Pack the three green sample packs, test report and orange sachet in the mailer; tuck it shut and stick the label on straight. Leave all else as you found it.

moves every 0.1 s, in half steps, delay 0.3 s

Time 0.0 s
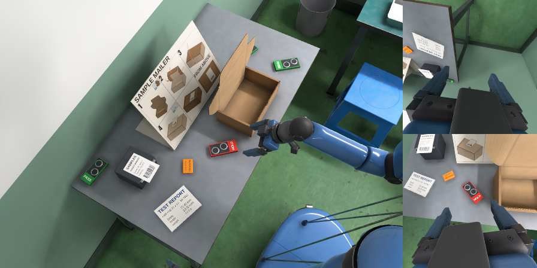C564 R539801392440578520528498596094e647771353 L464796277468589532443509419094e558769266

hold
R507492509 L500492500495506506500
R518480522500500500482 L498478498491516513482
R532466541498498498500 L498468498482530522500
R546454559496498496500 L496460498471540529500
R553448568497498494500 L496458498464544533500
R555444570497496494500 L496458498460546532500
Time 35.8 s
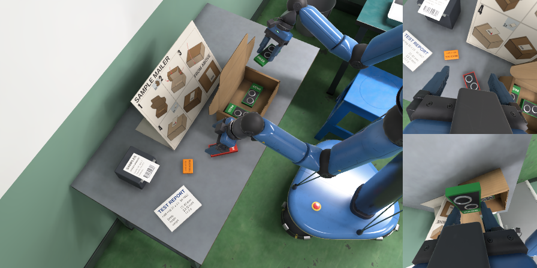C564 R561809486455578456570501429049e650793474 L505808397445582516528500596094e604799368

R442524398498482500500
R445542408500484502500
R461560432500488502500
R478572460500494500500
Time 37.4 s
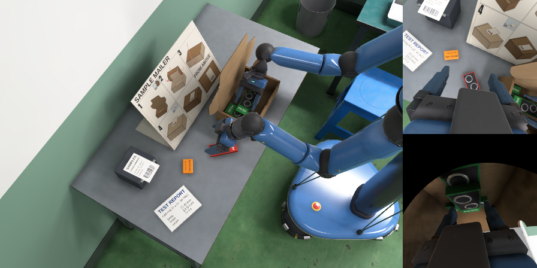C564 R540833446468578445586500450065e637788462 L505808397445582516528500596094e604799368

hold
R500476500
R500450502502498502500
R500430504509492511500
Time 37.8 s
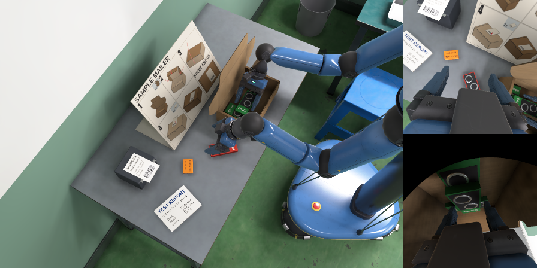C564 R540834446468578445586500450065e637788462 L505808397445582516528500596094e604799368

R500422504516486520478
R503430508527478531500
R504446519536470538500
R509458527542466539500
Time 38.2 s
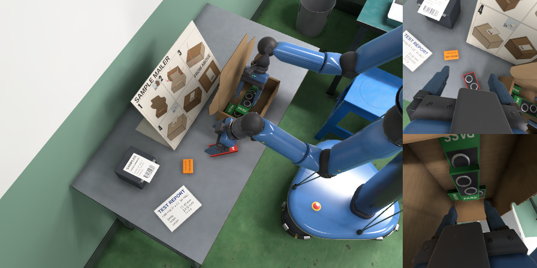C564 R540822446466578448588507453065e637788462 L505808397445582516528500596094e604799368

R513468533545466535500
R516478538545466529500
R520488542546468525500
R520494540540474518500
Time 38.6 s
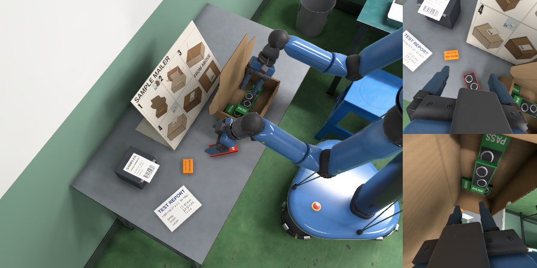C564 R542810451454580461589542482043e641791460 L505808397445582516528500596094e604799368

R518500536533478511500
R515500528521484508500
R510500517514492505500
R503500508508496501500
